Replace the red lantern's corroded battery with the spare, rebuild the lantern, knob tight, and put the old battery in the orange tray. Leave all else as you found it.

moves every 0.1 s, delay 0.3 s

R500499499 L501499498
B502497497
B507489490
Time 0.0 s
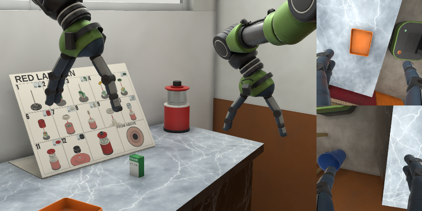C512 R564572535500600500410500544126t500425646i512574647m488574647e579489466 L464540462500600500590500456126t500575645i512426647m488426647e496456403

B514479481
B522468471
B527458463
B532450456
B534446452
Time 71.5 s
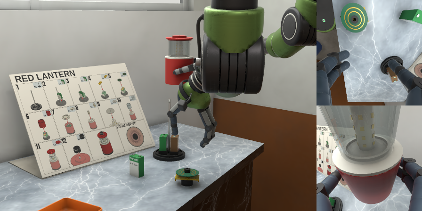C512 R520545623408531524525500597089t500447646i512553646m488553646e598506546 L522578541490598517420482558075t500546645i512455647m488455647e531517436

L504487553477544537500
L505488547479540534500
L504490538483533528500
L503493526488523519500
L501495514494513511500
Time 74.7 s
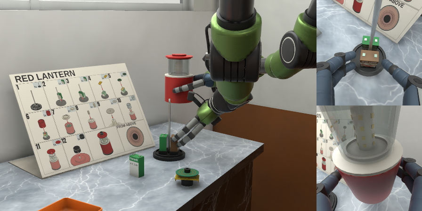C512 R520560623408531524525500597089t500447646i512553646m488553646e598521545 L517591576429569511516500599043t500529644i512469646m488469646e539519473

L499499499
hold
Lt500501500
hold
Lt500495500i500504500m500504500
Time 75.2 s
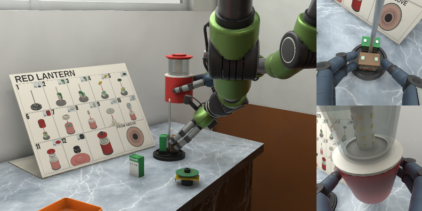C512 R520560623408531524525500597089t500447646i512553646m488553646e598521545 L515593576429569512516500599046t500532646i512469646m488469647e539518475

Li500505500m500505500
Lt500494500m500505500
Lt500494500i500505500m500505500
Lt500494500i500505500m500505500
Lt500494500i500505500m500505500
Lt500497499i500502500m500502500
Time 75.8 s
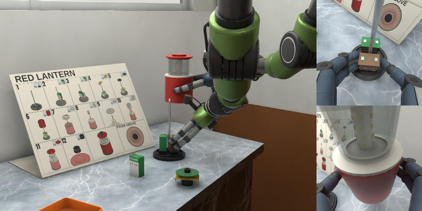C512 R520560623408531524525500597089t500447646i512553646m488553646e598521545 L515593576429569512516500599037t500527646i512473646m488474647e538518475

Lt500491496i500506498m500507498
Lt500485494i500511496m500511496
Lt500483494i500512496m500513496
L500498499i500513496m500513496
L500493498
L501487498
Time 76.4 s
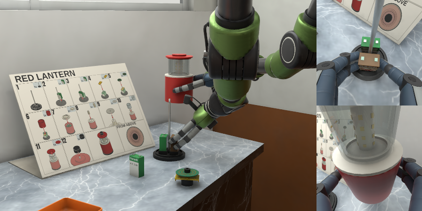C512 R520560623408531524525500597089t500447646i512553646m488553646e598521545 L515593576429569512516500599030t500523645i512476646m488476647e538518475

L507482497
L514480496
L526481492
L533485484500498500500
L531494466501491499500
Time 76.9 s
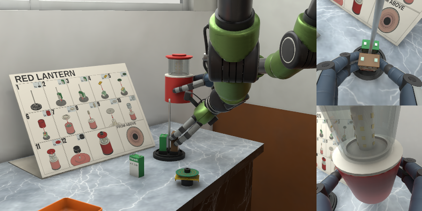C512 R520560623408531524525500597089t500447646i512553646m488553646e598521545 L515590576429569512516500599030t500523645i512476646m488476647e538519473

L520503446502482499500
L500505436501470499500
L481501435499459500500
L466494441497451500500
L457489444496448500500
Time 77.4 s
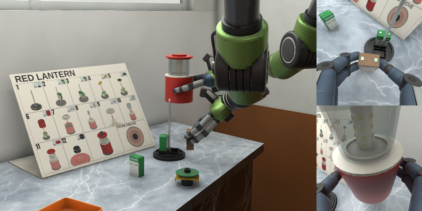C512 R520560623408531524525500597089t500447646i512553646m488553646e598521545 L526587565429570505505498600030t500523645i512476646m488476647e541523466

L451485444497448500500
L446484442498449501500
L441489442499453501500
L437497443500458501500
L434508449500465501500
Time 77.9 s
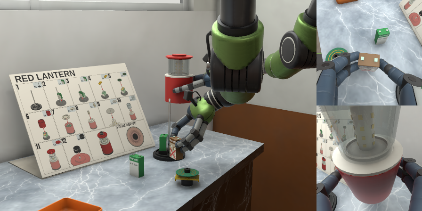C512 R520560623408531524525500597089t500447646i512553646m488553646e598521545 L514585542439570463449501586030t500522645i512476646m488476647e539523466

L434516456500471501500
L443519466500479501500
L456516475500486501500
L473510485500492501500
R501498499
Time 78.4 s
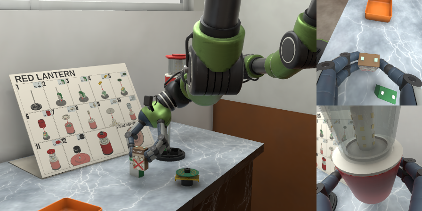C512 R520560623408531524525500597089t500447646i512553646m488553646e598521545 L490585520469570436411501545030t500522645i512476646m488476647e528524464

hold
hold
hold
hold
L500505499
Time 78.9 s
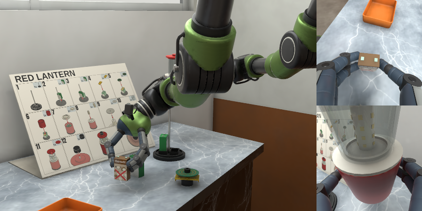C512 R520560623408531524525500597089t500447646i512553646m488553646e598521545 L478589514477570432405500533030t500522645i512476646m488476647e523524465

L500511499500499500500
L500514499
L500513499
L500511500500499500500
L500509499
hold
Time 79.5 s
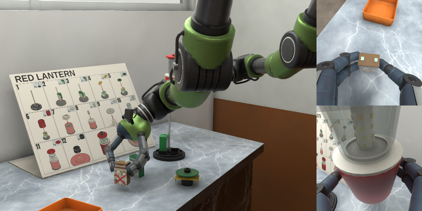C512 R520560623408531524525500597089t500447646i512553646m488553646e598521546 L478593514477569432405500532030t500522645i512476646m488476647e522523467

L500502499
hold
Lt500485495m500514495
hold
hold
Lt500492498i500507498m500507498
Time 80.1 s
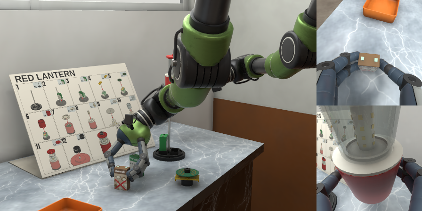C512 R520560623408531524525500597089t500447646i512553646m488553646e598521545 L478596514478569431405500531030t500522645i512476646m488476647e522522469

Lt500499500i500500501m500500501
Lt500501500i500498500m500498500
Lt500503500i500497500m500497500
Lt500504500i500497500m500497500
Lt500509500i500493500m500493500
Lt500513500i500489500m500489500
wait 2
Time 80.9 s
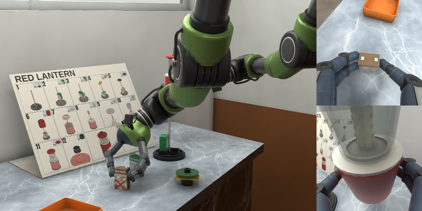C512 R520560623408531524525500597089t500447646i512553646m488553646e598521546 L478596514478569431405500531036t500526645i512473647m488473647e522521469

hold
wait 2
L500498499
Rt500534496m500471499 L501497499
L501491501
L502482503
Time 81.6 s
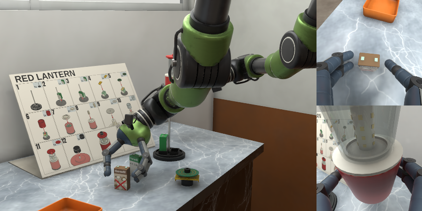C512 R520560623408531524525500597089t500447646i512553646m488553646e598521546 L478596514478569431405500531060t500539645i512462647m488462647e522522469

L505471509500501500500
L509462517501503501500
L515461530501509502500
L521467546501517505500
L527481556500524505500
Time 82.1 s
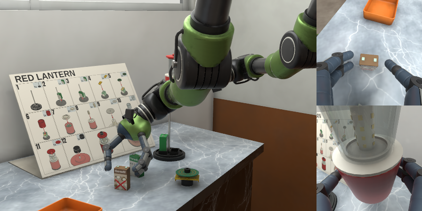C512 R520560623408531524525500597089t500447646i512553646m488553646e598521546 L479591516478569431405500532060t500539645i512462647m488462647e522522468

L531498560500527502500
L530512551499524499500
L524520536499518496500
L515519519499511496500
L507513507
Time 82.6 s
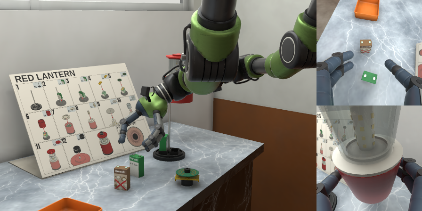C512 R520560623408531524525500597089t500447646i512553646m488553646e598521546 L486580531462568438413496549060t500539645i512462647m488462647e528518475

L503506502501502498500
hold
hold
L500499498
hold
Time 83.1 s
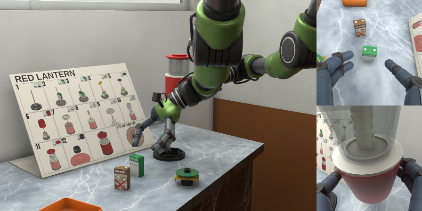C512 R520560623408531524525500597089t500447646i512553646m488553646e598521545 L493587544452569445425500566060t500539645i512462647m488462647e531513483

hold
L495505494t500496500i500504500m500504500
L491511490500501500500t500495500i500505500m500505500
L488516485t500495500i500505500m500505500
L487518484i500502500m500502500
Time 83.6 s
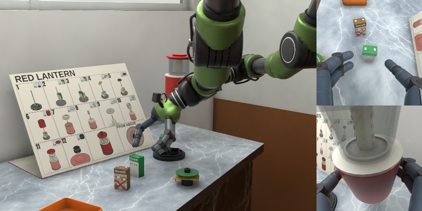C512 R520560623408531524525500597089t500447646i512553646m488553646e598521545 L493587544453569446425500566060t500539645i512462647m488462647e531513483

L488517485t500489498i500508499m500509499
L489515486t500496500i500503500m500503500
L493509490t500501500i500501500m500501500
L496504494i500498500m500497500
Li500498500m500498500
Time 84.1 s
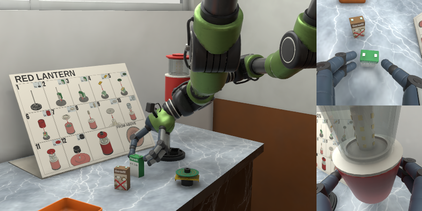C512 R520560623408531524525500597089t500447646i512553646m488553646e598521545 L488594539452569446425500566042t500529645i512470646m488470646e530515480

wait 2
Lt500497500i500504500m500504500
Lt500496500m500505500
Li500505500
Lt500496500i500505500m500505500
L500499499t500496500i500505500m500505500
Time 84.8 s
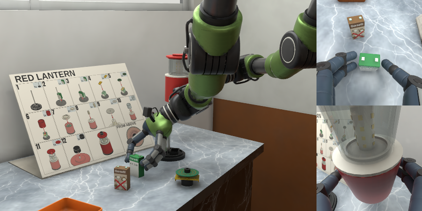C512 R520560623408531524525500597089t500447646i512553646m488553646e598521545 L487596537452569446425500567047t500532645i512469646m488469646e529516479

Lt500496500i500504500
Lt500496500i500505500m500505500
Lt500498500i500502500m500502500
Lt500492498i500506498m500507498
Lt500486495i500511496m500511496
